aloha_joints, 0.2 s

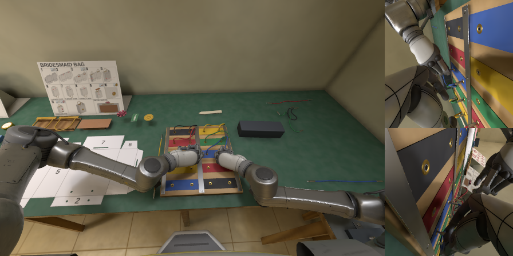R joints 19 59 -73 126 -40 -43 19, 496 -169 46, 86 -17 -48, 20 98 0, 0, tips 19 45 123, 20 60 124, 7 48 69, -11 46 61. L joints 57 45 -105 125 -34 -50 30, 491 -11 82, 87 -13 -48, 15 99 0, 20, tips 16 -26 123, 17 -76 124, 7 -47 80, -11 -43 71. Torso joints 733. Base. Head -2 49. Camera 132 -3 629, 66 -3 -75, -4 -100 0
[0.992, 0.787, -1.827, 2.175, -0.601, -0.878, 0.515, 0.19, 0.016, -0.026, 0.123, 0.017, -0.076, 0.124, 0.007, -0.047, 0.080, -0.011, -0.043, 0.071, 0.326, 1.033, -1.269, 2.200, -0.705, -0.753, 0.325, 0.00, 0.019, 0.045, 0.123, 0.020, 0.060, 0.124, 0.007, 0.048, 0.069, -0.011, 0.046, 0.061, 0.733, 0.000, 0.000, 0.000, -0.040, 0.848]

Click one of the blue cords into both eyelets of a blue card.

[0.992, 0.787, -1.827, 2.176, -0.601, -0.878, 0.515, 0.19, 0.015, -0.025, 0.123, 0.017, -0.076, 0.124, 0.007, -0.047, 0.080, -0.011, -0.043, 0.071, 0.322, 1.031, -1.268, 2.192, -0.709, -0.747, 0.327, 0.00, 0.024, 0.075, 0.105, 0.026, 0.034, 0.105, 0.007, 0.049, 0.069, -0.012, 0.046, 0.061, 0.733, 0.000, 0.000, 0.000, -0.041, 0.848]
